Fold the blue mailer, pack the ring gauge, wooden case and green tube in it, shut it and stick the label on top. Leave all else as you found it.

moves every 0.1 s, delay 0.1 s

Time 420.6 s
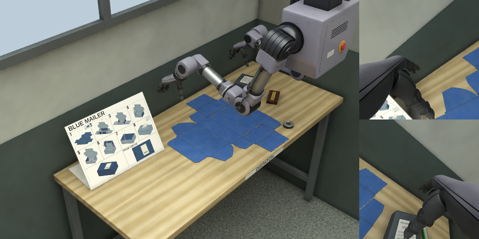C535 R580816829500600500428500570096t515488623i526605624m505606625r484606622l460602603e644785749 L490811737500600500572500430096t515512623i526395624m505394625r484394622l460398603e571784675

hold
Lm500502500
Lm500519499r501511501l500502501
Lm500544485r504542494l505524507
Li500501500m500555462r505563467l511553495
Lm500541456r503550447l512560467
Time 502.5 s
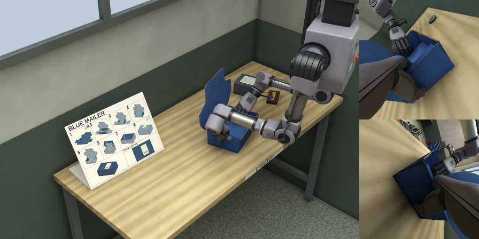C535 R577860756454587515462496408004t515544622i522564624m505563624r488563621l468565609e669804726 L547859703487598515448506415024t515467623i523427625m505429625r487431621l467431610e611803647

L502500496507502513500
L502500495508502515500
L501501495507502513500
L500502495506502511500
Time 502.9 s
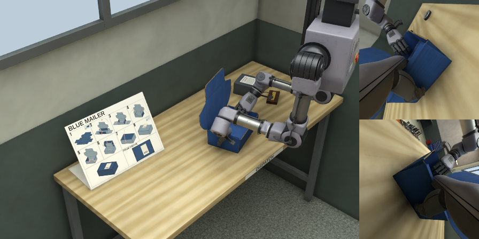C535 R577860756454587515462496408004t515544622i522564624m505563624r488563621l468565609e669804726 L547860702472593524445505417022t516465623i523427625m505429625r487433621l467431610e617803644

L500502495505502509500t503477491i499516497m500508498l500502500
L500503495503501507500
L500504496502501505500
L500507496t502480491i499517496m500508497r500503500
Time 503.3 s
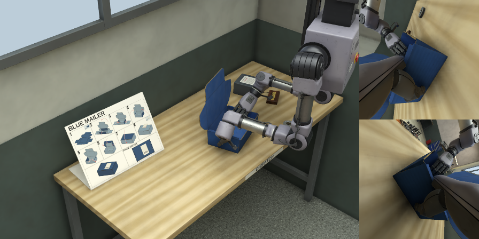C535 R577860756454587515462496408004t515545622i522564624m505563624r488563622l468565609e669804726 L547860702462587531443504418020t516463623i523427625m505430625r487433621l468432610e622804640

L500510496
L500513496t502477490i499515497m500506498r500502500
L500515496
L500515496
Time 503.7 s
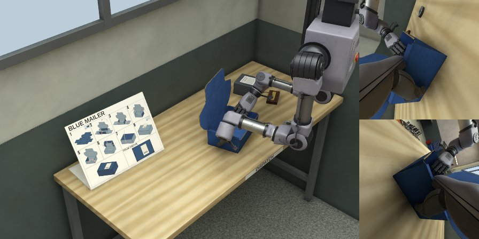C535 R577860756454587515462496408004t515544622i522564624m505563624r488563622l468565609e669804726 L547860702461587531443504418018t515463622i523428625m505431624r488434621l468432610e622803640

L500515496
hold
hold
L500506497505500495500
L500499498509499488500
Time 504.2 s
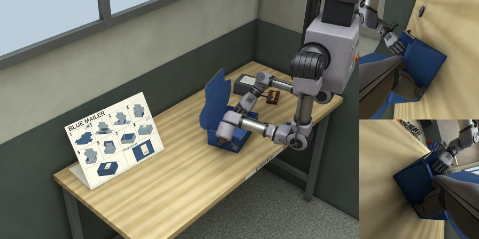C535 R577860756454587515462496408004t515544622i522564624m505563624r488563622l468565609e669804726 L547860702461587530444504418018t515462622i523428625m505431624r488434621l468432610e622803640

Rr500499500 L498498498510500485500
L497499497511502484500
L496500496511503485500
Rr500500499 L497500496510502487500i499512497m500506498r500505499
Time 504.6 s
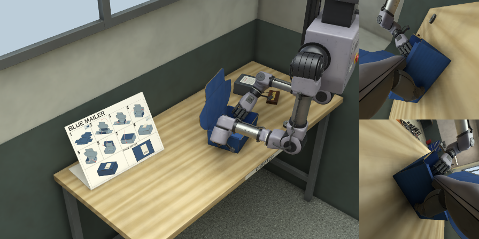C535 R577860756454587515462496408004t515544622i522564624m505563624r488563622l468565609e669804726 L547860702479589540447524418018t514463623i523430625m505430625r487432622l468432610e613804633

L498500496508500495500
Rr500499499 L498501496507499502500i499510497l500503499
Rr500497499 L499502496504499506500
L500502496501500508500
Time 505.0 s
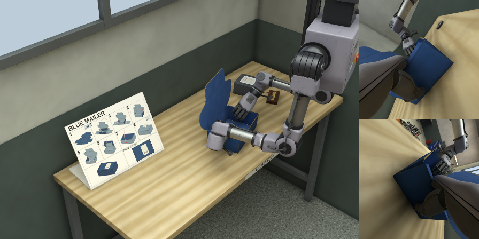C535 R577860756454587515462496408004t515545622i522564624m505564624r488563621l468565609e669804726 L547859702484587548450535421018t515464623i522431625m505431625r487432622l467431609e610804629

L501503497497501510500
L503503498494501512500
L504503499492502513500t502477490i500507499m500503500r500505499
L504503500491502512500
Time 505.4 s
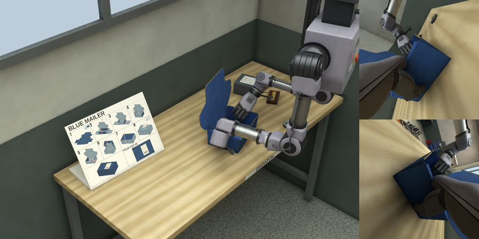C535 R576860756454587515462496408004t515545622i522564624m505564624r488563621l468565609e669804726 L546860701473587541446522418011t516460622i522435623m505434623r488435621l468433609e615804632

L504504500492502510500t501479490i499508498m500504499r500505499
L504505500495501508500t501479490i499508498m500504499
L504508500497500505500t501479490i499508498m500504499r500504499
L504511500499500503500
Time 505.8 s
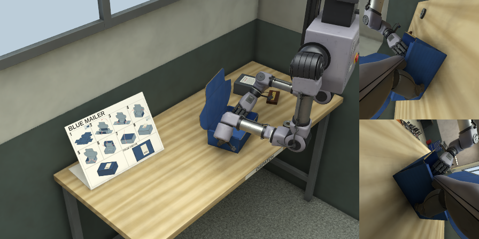C535 R576860756454587515462496408004t515544622i522564624m505563624r488563621l468565609e669804726 L546859701463587532443506418006t517457622i522436624m505437623r488438621l468434609e621804638

L504514500t502479490i499510497m500504499r500502500
L504516500
L504516500
hold
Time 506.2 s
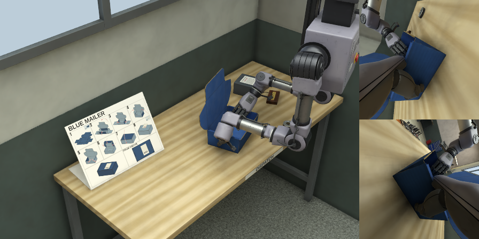C535 R576860756454587515462496408004t515544622i522564624m505563624r488563621l468565609e669804726 L546860701463588531443505418004t516457622i522438623m505438623r488439621l468434609e621804639

hold
R500511496501499502500t502511495i500496499m500499499r500499500 Lt501489496i500504499m500502500r500501500
R500513496501498502500t500499500i500499500m500499500r500499500 Lt501500500i500501500m500501500r500501500
R499514497i500501500m500501500r500501500l500501500 Lt500501500i500499500m500499500r500499500l500499500
